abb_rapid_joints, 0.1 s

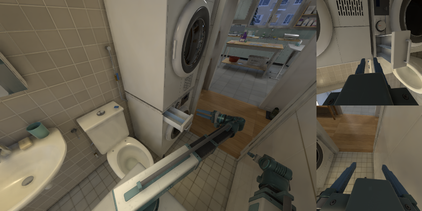R joints 4 9 4 0 -45 0, 631 -209 835, 70 -4 -71, -7 -100 0, 80. L joints -19 98 127 -76 -106 5, 653 202 950, 4 97 -23, 1 -23 -97, 24. Torso joints 516. Camera 27 55 1478, 59 51 -63, 65 -76 0
T_ROB_R: MoveAbsJ [3.9,9.4,4.3,0.3,-45.4,-0.1], vmax, fine, tool0;
T_ROB_R: g_MoveTo 80.0;
T_ROB_L: MoveAbsJ [-18.6,97.7,126.6,-76.0,-105.6,5.1], vmax, fine, tool0;
T_ROB_L: g_MoveTo 23.7;
Set_torso [516.4];

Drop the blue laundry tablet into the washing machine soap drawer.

T_ROB_R: MoveAbsJ [3.9,9.5,4.3,0.3,-45.4,-0.2], vmax, fine, tool0;
T_ROB_L: MoveAbsJ [-16.8,88.7,117.4,-75.3,-105.0,8.7], vmax, fine, tool0;
